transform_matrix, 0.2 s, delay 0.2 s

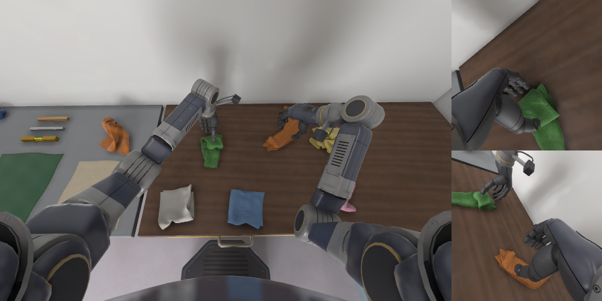R 511 -219 963, 12 10 -99, 75 64 15, 45, tips 15 17 125, 21 77 125, 4 77 125, -12 77 122, -28 79 110. L 578 51 852, -40 -5 -91, -91 -12 41, 62, tips 15 -8 124, 21 -85 126, 4 -85 125, -12 -85 122, -28 -87 110. Base. Head 0 57. Camera 104 -1 1470, 54 0 -84, 0 -100 0
right matrix: -0.651 0.750 0.116 0.511 0.759 0.644 0.098 -0.219 -0.001 0.152 -0.988 0.963; gripper: 0.045; thumb: 0.015 0.017 0.125; index: 0.021 0.077 0.125; middle: 0.004 0.077 0.125; ring: -0.012 0.077 0.122; little: -0.028 0.079 0.110
left matrix: 0.132 -0.906 -0.402 0.578 -0.991 -0.123 -0.049 0.051 -0.005 0.405 -0.914 0.852; gripper: 0.062; thumb: 0.015 -0.008 0.124; index: 0.021 -0.085 0.126; middle: 0.004 -0.085 0.125; ring: -0.012 -0.085 0.122; little: -0.028 -0.087 0.110
base: 0.000 0.000 0.000
head: -0.001 1.001

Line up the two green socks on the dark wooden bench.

right ring: -0.012 0.076 0.122
left matrix: 0.132 -0.906 -0.402 0.577 -0.991 -0.123 -0.049 0.051 -0.005 0.404 -0.915 0.843; index: 0.021 -0.086 0.125; ring: -0.012 -0.085 0.121
